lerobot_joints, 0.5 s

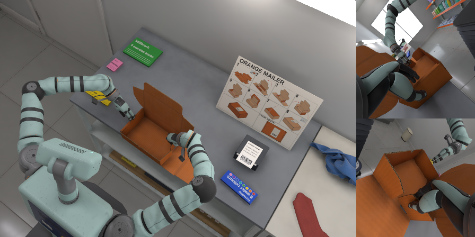R joints 118 59 -118 95 -40 36 98, 556 -113 869, 15 -1 -99, 0 100 -1, 0, tips 13 35 104, 17 45 106, 3 44 104. L joints 92 71 -81 95 157 -60 -51, 527 140 910, -1 -21 -98, 2 98 -21, 30, tips 13 -18 104, 18 -61 105, 4 -61 105. Torso joints 164. Base. Camera 16 -489 2300, 40 27 -87, 57 -82 1
{"right_j1.pos": 117.8, "right_j2.pos": 58.9, "right_j3.pos": -118.1, "right_j4.pos": 95.0, "right_j5.pos": -39.6, "right_j6.pos": 35.7, "right_j7.pos": 97.7, "right_grip.pos": 0, "right_thumb_x.pos": 13.3, "right_thumb_y.pos": 35.2, "right_thumb_z.pos": 104.0, "right_index_x.pos": 17.2, "right_index_y.pos": 45.1, "right_index_z.pos": 105.6, "right_middle_x.pos": 2.6, "right_middle_y.pos": 43.5, "right_middle_z.pos": 104.2, "left_j1.pos": 92.2, "left_j2.pos": 70.7, "left_j3.pos": -80.8, "left_j4.pos": 95.3, "left_j5.pos": 157.1, "left_j6.pos": -60.0, "left_j7.pos": -51.2, "left_grip.pos": 37, "left_thumb_x.pos": 13.0, "left_thumb_y.pos": -18.1, "left_thumb_z.pos": 104.4, "left_index_x.pos": 17.7, "left_index_y.pos": -60.8, "left_index_z.pos": 105.2, "left_middle_x.pos": 3.6, "left_middle_y.pos": -61.1, "left_middle_z.pos": 104.9, "t1.pos": 164.2, "forward.pos": 0.0, "left.pos": 0.0, "turn_left.pos": 0.0}

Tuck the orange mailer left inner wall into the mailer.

{"right_j1.pos": 117.9, "right_j2.pos": 58.9, "right_j3.pos": -118.2, "right_j4.pos": 95.0, "right_j5.pos": -39.7, "right_j6.pos": 35.5, "right_j7.pos": 97.9, "right_grip.pos": 0, "right_thumb_x.pos": 18.1, "right_thumb_y.pos": 65.5, "right_thumb_z.pos": 86.6, "right_index_x.pos": 16.3, "right_index_y.pos": 26.9, "right_index_z.pos": 96.7, "right_middle_x.pos": 4.7, "right_middle_y.pos": 30.8, "right_middle_z.pos": 95.4, "left_j1.pos": 87.5, "left_j2.pos": 68.5, "left_j3.pos": -75.9, "left_j4.pos": 93.3, "left_j5.pos": 154.5, "left_j6.pos": -62.4, "left_j7.pos": -50.3, "left_grip.pos": 38, "left_thumb_x.pos": 13.1, "left_thumb_y.pos": -18.0, "left_thumb_z.pos": 104.4, "left_index_x.pos": 17.8, "left_index_y.pos": -60.8, "left_index_z.pos": 105.2, "left_middle_x.pos": 3.6, "left_middle_y.pos": -61.4, "left_middle_z.pos": 105.0, "t1.pos": 163.6, "forward.pos": 0.0, "left.pos": 0.1, "turn_left.pos": 0.0}
